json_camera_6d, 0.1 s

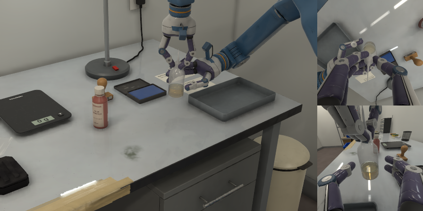R 62 -72 1359, -79 39 -47, -61 -39 69, 68, tips 0 -43 145, 12 42 146, -12 42 146. L 52 -123 1313, -3 85 53, -100 0 -5, 9, tips 0 13 145, 12 -10 146, -12 -16 146. Camera 1404, 2 -89 -46
{"right": {"position": [0.062, -0.072, 1.359], "rotation": [-0.089, -0.832, -0.548, -0.606, -0.391, 0.693], "gripper": 0.068, "thumb": [0.000, -0.043, 0.145], "index": [0.012, 0.042, 0.146], "middle": [-0.012, 0.042, 0.146]}, "left": {"position": [0.052, -0.123, 1.313], "rotation": [0.046, 0.532, -0.845, -0.998, -0.001, -0.055], "gripper": 0.009, "thumb": [0.000, 0.013, 0.145], "index": [0.012, -0.010, 0.146], "middle": [-0.012, -0.016, 0.146]}}

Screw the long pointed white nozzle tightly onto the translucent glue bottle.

{"right": {"position": [0.083, -0.081, 1.372], "rotation": [-0.090, -0.832, -0.548, -0.606, -0.391, 0.692], "gripper": 0.068, "thumb": [0.000, -0.043, 0.145], "index": [0.012, 0.042, 0.147], "middle": [-0.012, 0.042, 0.146]}, "left": {"position": [0.048, -0.120, 1.307], "rotation": [0.047, 0.531, -0.846, -0.998, 0.000, -0.056], "gripper": 0.000, "thumb": [0.000, -0.007, 0.134], "index": [0.012, 0.003, 0.140], "middle": [-0.012, 0.004, 0.137]}}
